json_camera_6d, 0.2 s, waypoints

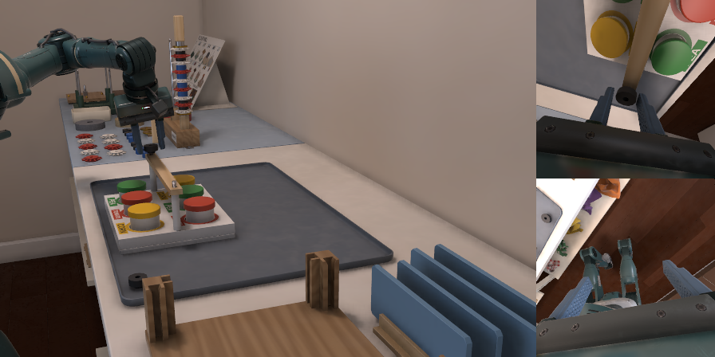R -415 -45 715, 2 96 29, -27 28 -92, 110. L -251 -72 1349, 2 79 61, -94 23 -26, 36. Base. Camera 448, -2 -96 -29
{"right": {"position": [-0.415, -0.045, 0.715], "rotation": [0.963, 0.062, -0.263, -0.270, 0.283, -0.920], "gripper": 0.110}, "left": {"position": [-0.251, -0.072, 1.349], "rotation": [0.342, 0.571, -0.746, -0.939, 0.227, -0.257], "gripper": 0.036}, "base": [0.000, 0.000, 0.000]}

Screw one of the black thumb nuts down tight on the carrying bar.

{"right": {"position": [-0.415, -0.045, 0.715], "rotation": [0.963, 0.062, -0.263, -0.270, 0.283, -0.920], "gripper": 0.110}, "left": {"position": [-0.251, -0.073, 1.350], "rotation": [0.662, 0.423, -0.619, -0.749, 0.398, -0.530], "gripper": 0.036}, "base": [0.000, 0.000, 0.000]}
